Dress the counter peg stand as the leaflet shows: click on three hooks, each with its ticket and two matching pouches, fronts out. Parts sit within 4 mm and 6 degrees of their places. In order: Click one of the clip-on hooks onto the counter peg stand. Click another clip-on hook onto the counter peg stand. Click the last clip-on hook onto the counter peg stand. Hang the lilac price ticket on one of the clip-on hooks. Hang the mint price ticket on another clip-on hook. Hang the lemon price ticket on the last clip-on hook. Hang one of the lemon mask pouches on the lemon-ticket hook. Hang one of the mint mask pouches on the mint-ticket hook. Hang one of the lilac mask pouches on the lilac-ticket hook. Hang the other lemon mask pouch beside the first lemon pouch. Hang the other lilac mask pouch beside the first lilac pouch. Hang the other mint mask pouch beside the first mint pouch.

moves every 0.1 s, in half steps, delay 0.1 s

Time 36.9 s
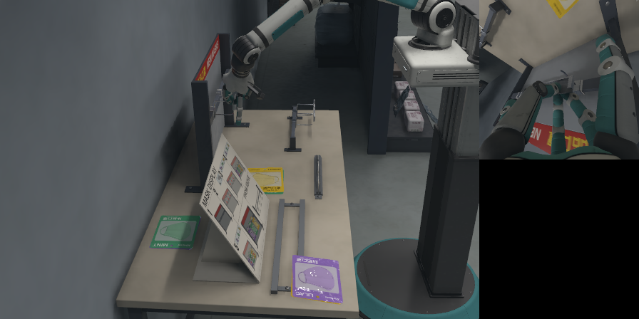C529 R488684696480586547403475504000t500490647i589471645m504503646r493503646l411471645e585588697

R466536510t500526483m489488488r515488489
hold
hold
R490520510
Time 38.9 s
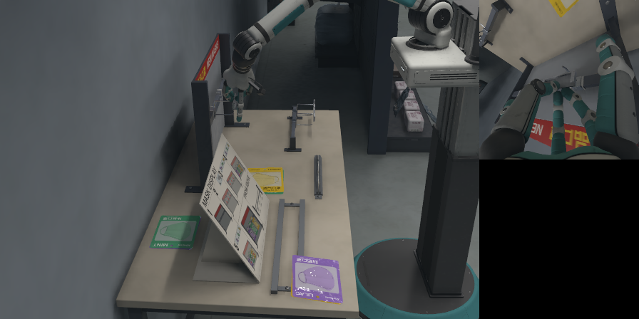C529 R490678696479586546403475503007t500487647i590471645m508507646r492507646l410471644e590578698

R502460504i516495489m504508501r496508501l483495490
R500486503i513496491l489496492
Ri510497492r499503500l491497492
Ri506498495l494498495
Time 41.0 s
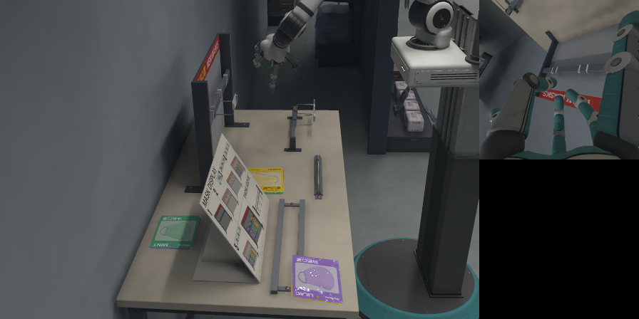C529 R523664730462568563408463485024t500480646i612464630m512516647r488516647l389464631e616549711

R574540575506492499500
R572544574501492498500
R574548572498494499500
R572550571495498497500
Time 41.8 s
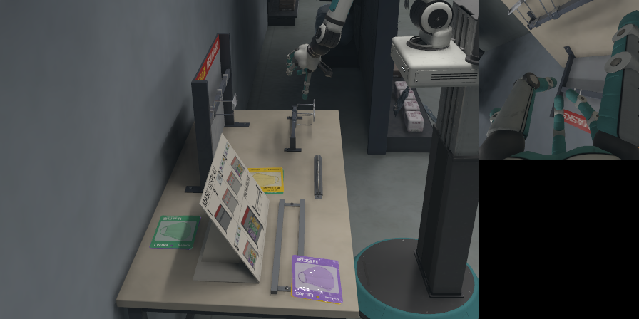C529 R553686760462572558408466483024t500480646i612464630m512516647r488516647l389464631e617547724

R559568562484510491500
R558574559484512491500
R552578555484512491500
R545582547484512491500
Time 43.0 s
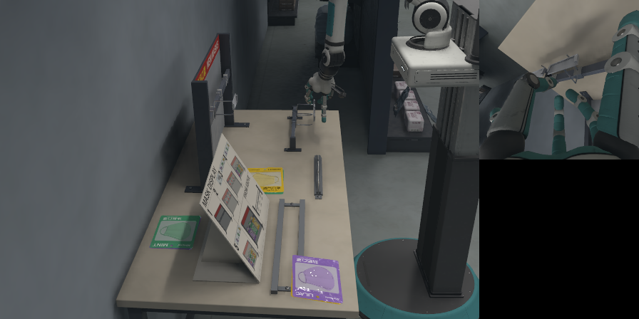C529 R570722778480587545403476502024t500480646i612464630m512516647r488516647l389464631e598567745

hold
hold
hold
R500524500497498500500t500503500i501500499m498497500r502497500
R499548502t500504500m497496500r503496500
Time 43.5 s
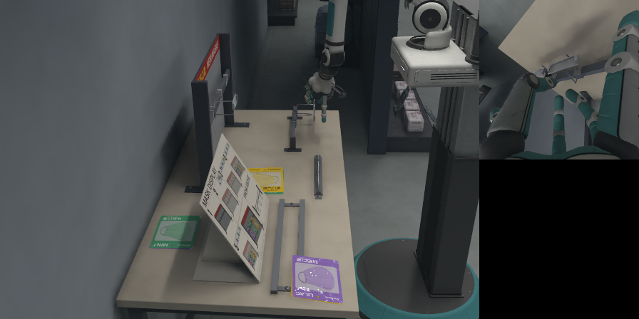C529 R570725778480588544403477502021t500482646i611464631m511515647r489515647l389464631e596568746

R499556502t500504500m497496500r503496500
R500552500t500504501i502499498m497495500r503496500
R501542498t500504501m497495500r503496500
R504530498t500505500m497495500r503496500
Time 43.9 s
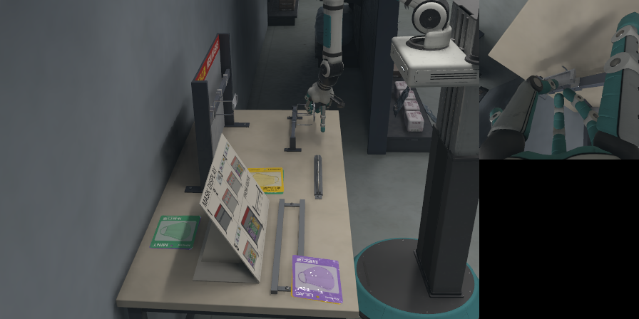C529 R570736778480588544403477502010t500487647i612464630m508510647r492510647l389464631e589579749

R503514500t500506499m496495499r503495499
Rt500506500m495494501r504495500
Rt500505500m495494501r505495501
Rt500501499r505494501
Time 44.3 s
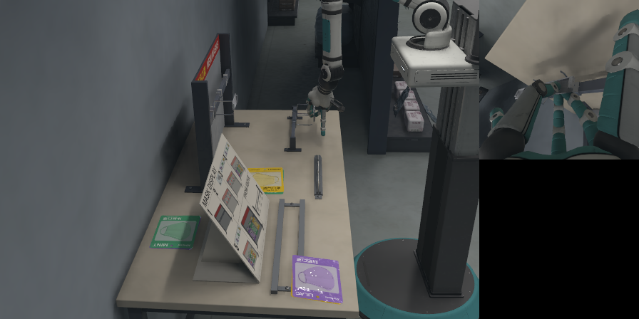C529 R570737778479588544403476501003t500491648i612464630m506507650r493508649l389464631e588580749

Rt500509494i499500500m493492492r506493493l500500499
Rt500517488i497501503m488486486r510488487l502501502
R503502502t500522484i494502505m485483482r513484483l505502504
R503480502t500521485i494502505m486483484r513485485l506502505
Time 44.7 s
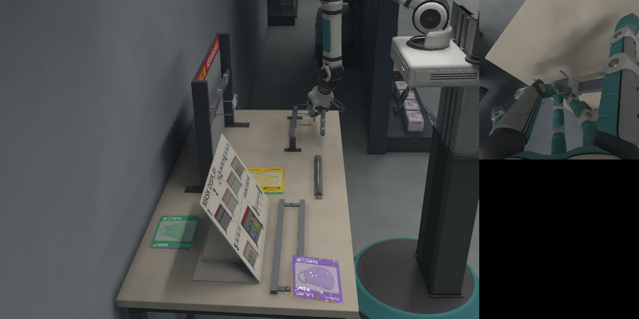C529 R570737778479588544403476501000t500493645i607465635m505506648r494506647l393466635e588580749

R502454501t500519487i494502505m487483485l506502505
R501428498502500501500i494502505l506502505
R496414495508498503500r513484486l504501503
R481406489512494504500t500516489m488484487r512485488
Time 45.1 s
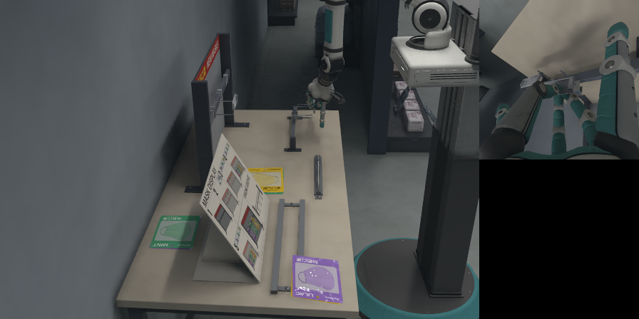C529 R569723778478586545403475500000t500494645i601467639m506506648r494507647l399467639e596568745

R467406481516492504500t500518487m487483485r513484486l501500501
R455408473518492506500t500518488
R449414468518492506500
R442418468516492504500m487483486r513483486
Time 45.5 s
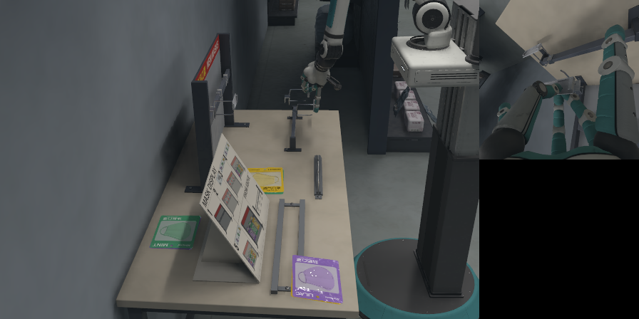C529 R558701771471578555405472490000t500494645i600467640m506506648r494507647l400467640e606556734

R440422467515494503500t500515490m489485488r512485487
R437424465512498504500t500512493m491487491r510487490l501500500
R432426464510500503500
R431430463506504502500l502501501
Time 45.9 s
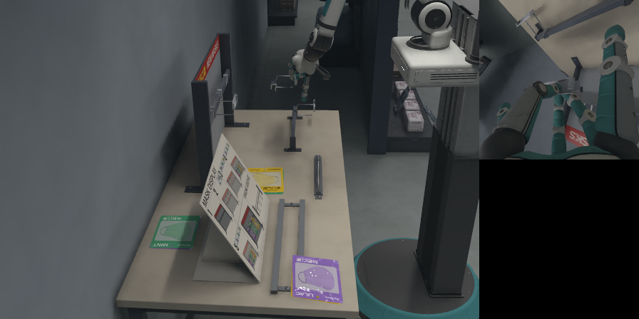C529 R543685764469573561405471486000t500493646i600467640m506506648r494507647l402468641e612551725

R431434463504506501500m490487490l504502503
R428436460500506500500l505502503
R425438461496506499500
R423442460490506500500r510486489l501500500
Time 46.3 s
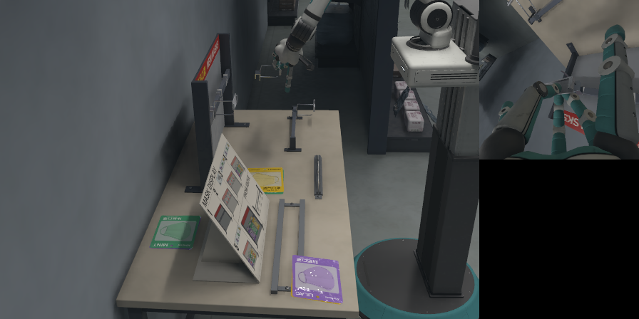C529 R529673756472573562405472490000t500493646i600467640m506506648r494507647l406470644e613550721

R422446458487506501500l501500500
R419450459486506500500l502501501
R417458458484504498500
R415472457481502499500m491488490l503501501
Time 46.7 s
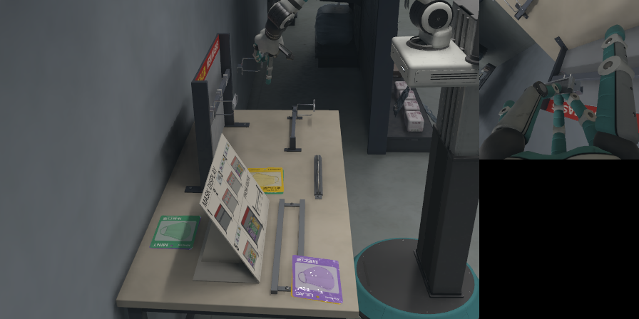C529 R509662744476581554404472498000t500493646i600467640m506506648r494507647l408470644e609553719

R418486456481500499500
R434510465485498497500t500513491m490487490r511485487l502500501
R451532475486498495500t500512492m491488491r510486488
R474540489490498493500t500514491m490486490r511484487
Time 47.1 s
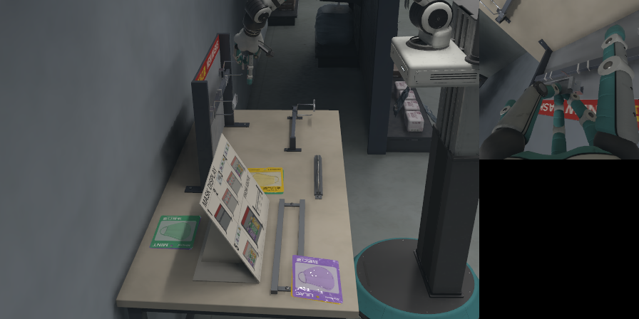C529 R495666736479587544403476501000t500494645i600467640m506506648r495507647l410471645e599561718

R491536499495500494500t500516489m489485488r512483485
R502520501t500514491m490486490r512484487
Rt500511493m491488491r510485488
hold
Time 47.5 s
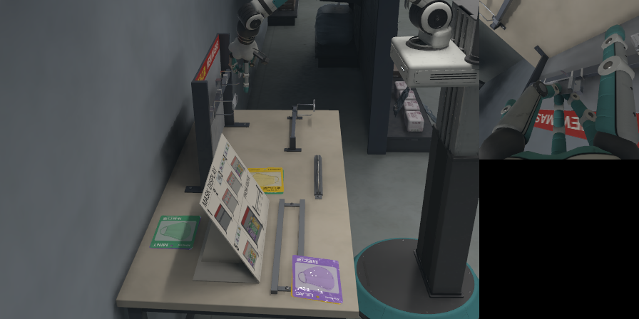C529 R495670736481588543402478501000t500493646i600467640m506506648r495507647l411471645e596565718

hold
Rm491488492
hold
hold
R502516504500504503500
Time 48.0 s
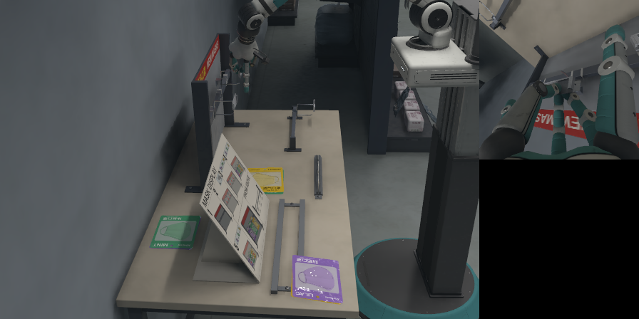C529 R495670736481588543402478501000t500493646i600467640m506506648r494507647l411471645e596565718

R500532503505508503500
R500534503503506502500
R502524501
R503518502
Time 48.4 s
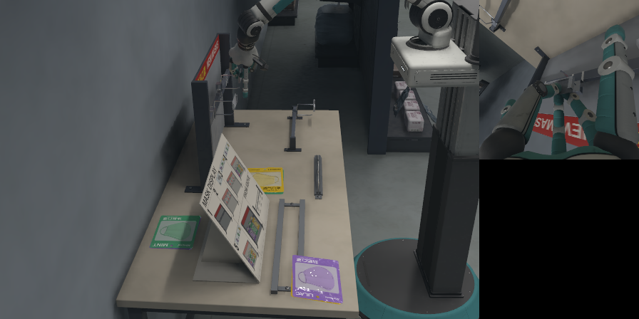C529 R494677736481587546403477504000t500493646i600467640m506506648r494507647l411471645e593568717

R502514504
R500516503
R500520503
R502520501t501512493m492489492r511485487
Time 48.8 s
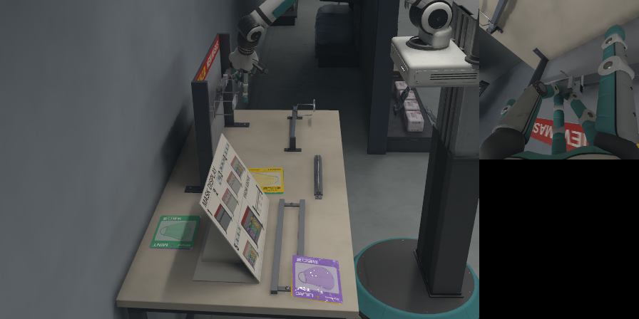C529 R494681737481587546403477504000t500493646i600467640m506506648r494507647l411471645e591571717

R502516501
hold
R503500502
hold
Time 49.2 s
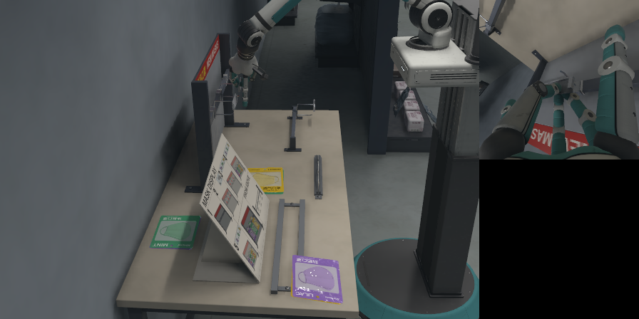C529 R494684736481587546403477504000t500493646i600467640m506506648r495506646l411471645e590572717

hold
R488510503
R474520506
R465528507t500516489m489488489r510489491
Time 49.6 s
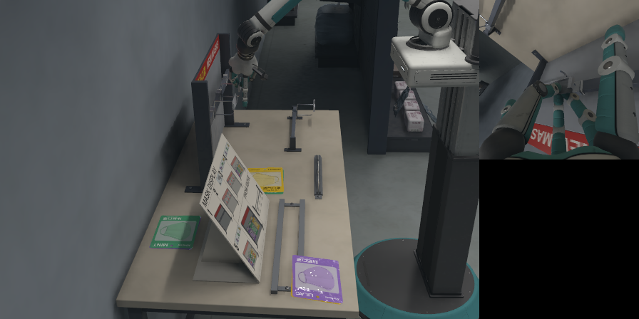C529 R493684737482587546403477505000t500491647i600467640m505504647r494504645l411471645e589574716

R458536507t500519487m488487488r511489490
R463532508t500524484m488488488r512490490
Rt500526484m487489489r512490491
Rr512491491
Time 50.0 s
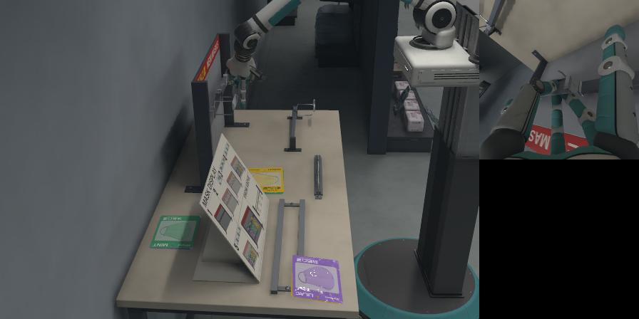C529 R492685737484587546402479505000t500487648i600467640m505500645r494500644l411471645e586578716

hold
R470526508
R483516507
R499504504
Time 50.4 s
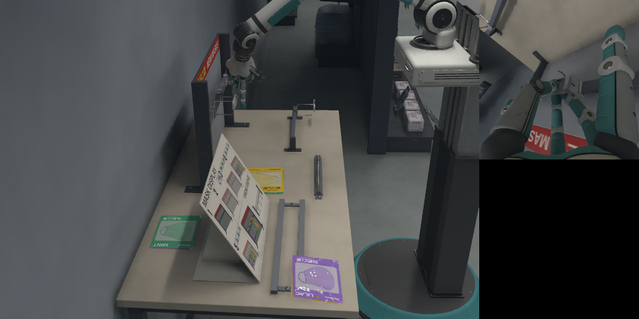C529 R492685736484587546402479505000t500487648i600467640m505500645r494500644l411471645e586578716

R508496503
R512490504r512490490
R510490503
R506490502500500503500m486485486
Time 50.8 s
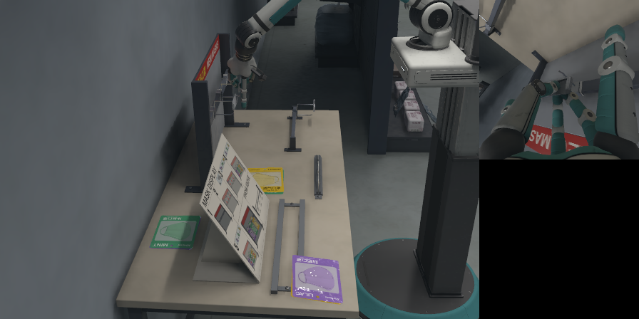C529 R493685737482587546403477505000t500490647i600467640m506503647r495504645l411471645e589573717

Rm486485485r512487488
Rt500522485
Rt500517489m489488489r509490491
Rt500506497m496495497r503496497
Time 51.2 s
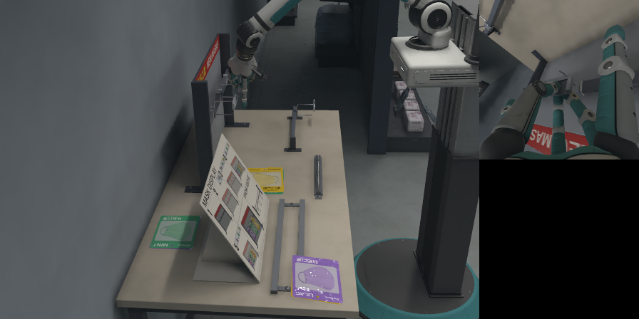C529 R493685737481587546403477505000t500490647i600467640m506504647r495504646l411471645e590572717

R508494503t500499500m500500499r499500500
R506494502t500499500m500500499
R506492502t500498500r499499499
R506478502m499499499r499499499
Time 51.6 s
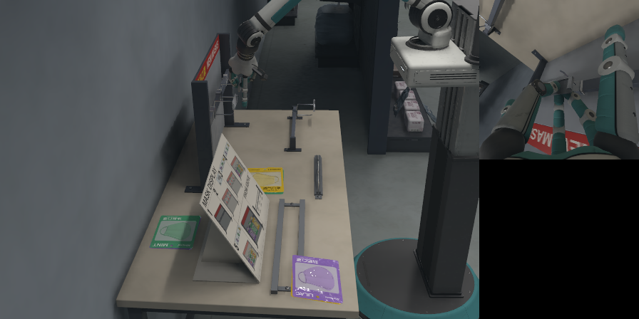C529 R494684737481587546403476504004t500489647i600467640m508506648r494507647l411471645e590572717

R506460502t500497500m500500499r498500499
R504442501t500494500i504499497m503506498r496504499l492498496
R502440501t500492499i507498495m504510498r495509500l487496492
R500460503i507498495m504509500r496509501l487496492
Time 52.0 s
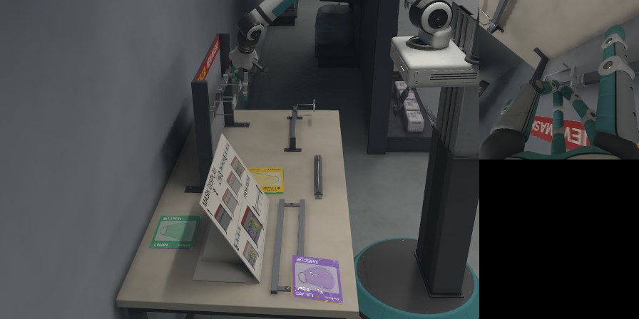C529 R494673736481587546403476504014t500483647i603466638m510510646r491510645l404469642e594567717

Ri506498495l487496491
Rt500499500i505499496l488496491
R503498502i505498495
Ri504499496m500501500l495499496
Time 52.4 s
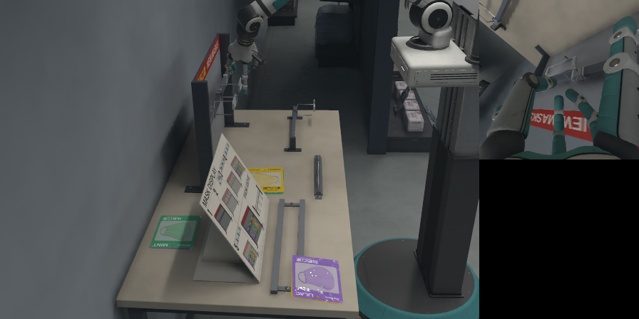C529 R494672737481587546403477505024t500480646i610464632m512516646r488516646l390464631e594566717

Ri503499497l498499498
Ri502499498
hold
R503496502i504499496
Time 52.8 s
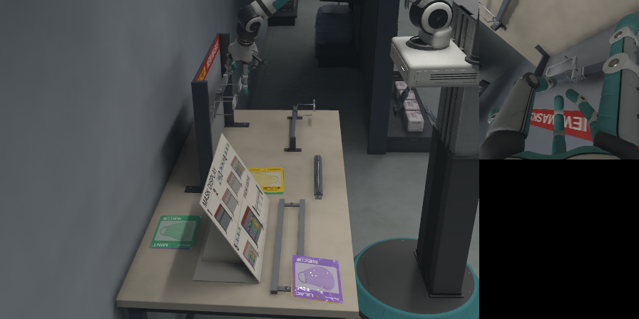C529 R494671737481587546403477505024t500480647i609464632m512516646r488516646l388463630e594566717

R506476505502498504500
R515456510506498509500
R535446527510498510500
R556450545514498508500
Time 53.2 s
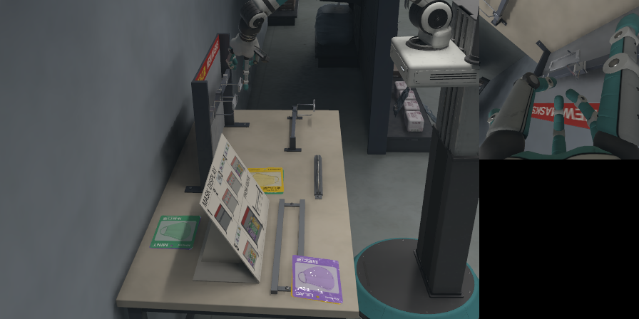C529 R497664739476584549404472502024t500480647i610465632m512516646r488516646l388463630e600560717

R573470560517498507500
R583492567518498506500
R586512569519498501500
R583522569517496500500
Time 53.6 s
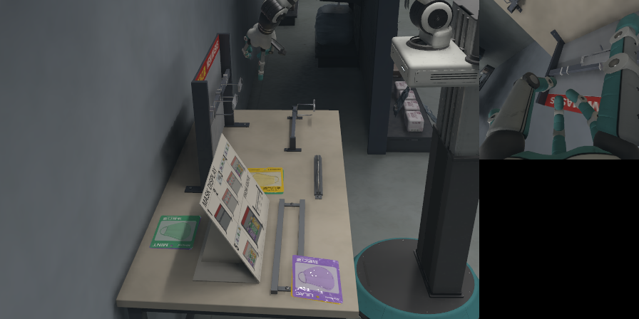C529 R516662755472575560405468495024t500480647i610465632m512516646r488516646l388463630e612551721

R581530568514494500500
R583534569512494501500
R583540567508494499500
R579544564506494499500
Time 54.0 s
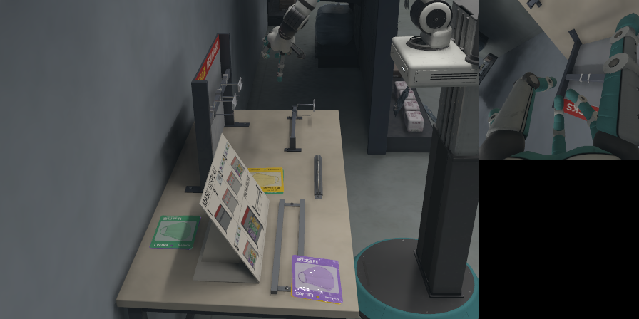C529 R533670769469570564406469488024t500480647i610465632m512516646r488516646l388463630e617547725

R578550563501496498500
R576552562497498498500
R573554562494498498500
R573556562492500497500
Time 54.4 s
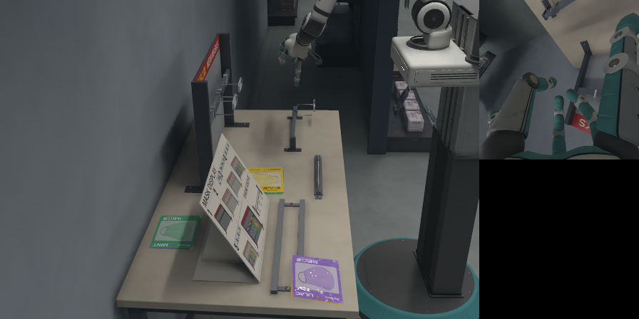C529 R548682783468572562406470487024t500480647i610465632m512516646r488516646l388463630e618547732

R571562559490502497500
R568566556488504496500
R565570554486506495500
R561572552484508496500
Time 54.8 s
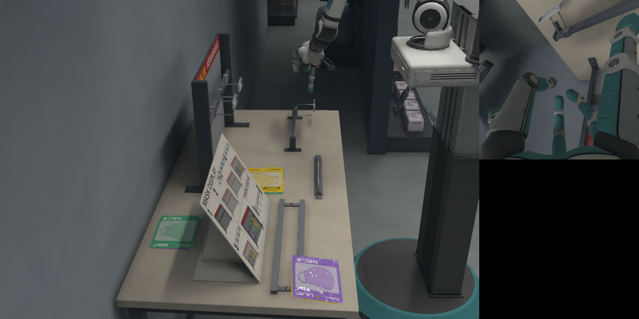C529 R561695793472578556405471492024t500480647i610465632m512516646r488516646l388463630e614552743

R557578548484508496500
R550580541484508496500
R538578530485506494500
R526570521489504495500
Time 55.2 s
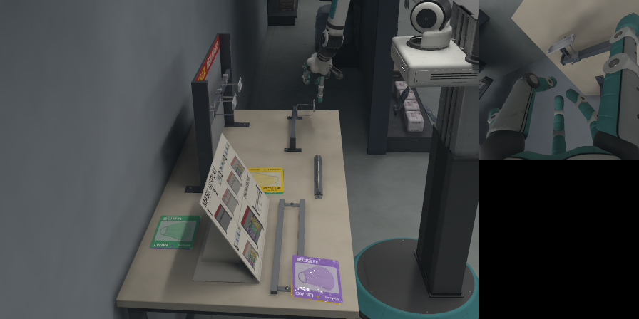C529 R571712802478585548403475500024t500480647i610465632m512516646r488516646l388463630e609561757

R515556510492502497500
R508542503494500498500
R504522501
hold
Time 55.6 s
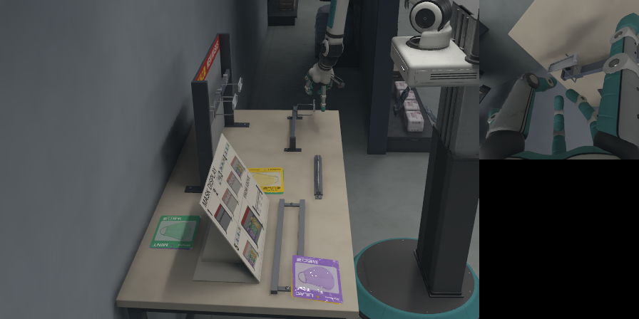C529 R573722803480588544403476502024t500480647i610465632m512516646r488516646l388463630e605568763

hold
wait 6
R502498497
hold
hold
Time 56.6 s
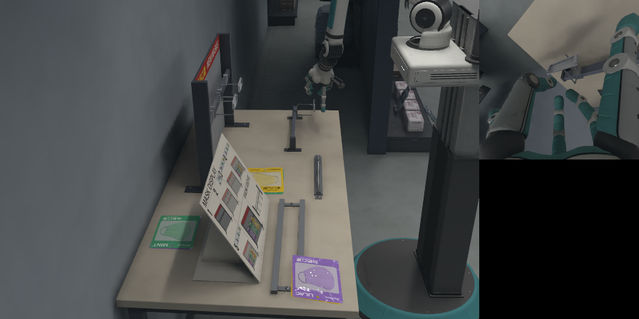C529 R573722803480588544403476502024t500480647i610465632m512516646r488516646l388463630e605568763

hold
R500524500t500503500i503499497m498498500r502498500
R498548499t500505500m497497500r503496500
R500556500t500505500m497496500
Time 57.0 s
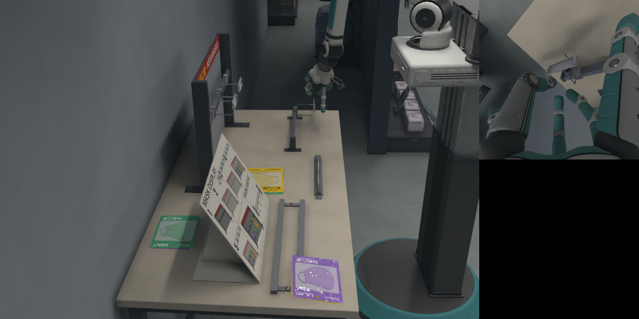C529 R573727803480588544403477502020t500482647i610465632m511515647r489514647l388463630e602573764

R501550498t500505500m497496500r503496500
R503540500t500505500m497496500r503496500
R504528498t500505500m497496500r503496500
R503514500t500505500m497496500r503496500
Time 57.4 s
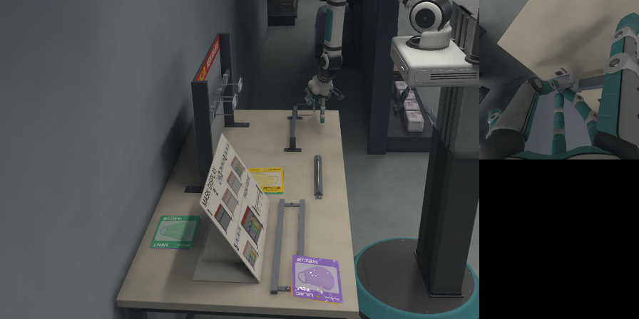C529 R573736803480588544403477502010t500488647i610464632m508511647r492511647l388463630e597581767

Rt500505500m497495500r503495500
Rt500505500m496495499r504495501
Rt500500499m495494501r505494501
Rt500506496i502499498m495495497r504495496
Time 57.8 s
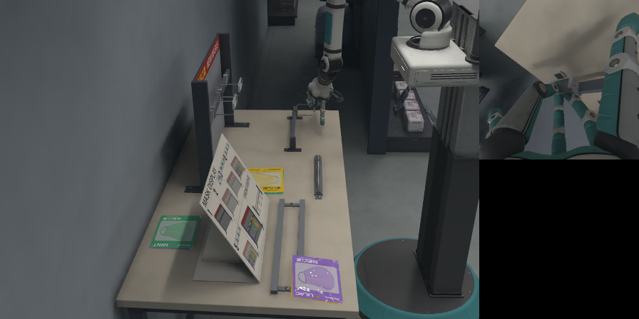C529 R573737803479587544403476502003t500491648i610464632m507507649r494506650l388463630e597581767

Rt500515491i499500500m491490491r508490490l502501502
R504502501t500521486i497501503m487485484r512485484l505502505
R504480501t500521485i494502505m487485485r514484484l507503506
R503454500t500520486i495502504m487483485r514483485l507502506
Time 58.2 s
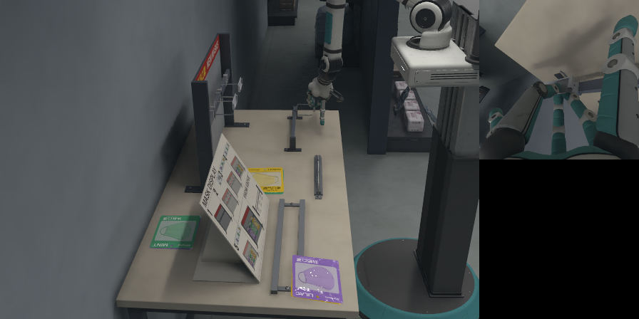C529 R573736803480587544403476502000t500494645i606466635m506507647r495507647l392465634e598580767

R497426498504500501500t500517489i495502504m488484487r512484487l506502505
R492410494509498501500t500513492i495501503m490487490r510486489l506502505
R478402489513496499500t500514492r511486489
R463402486517494500500t500514491i497501502
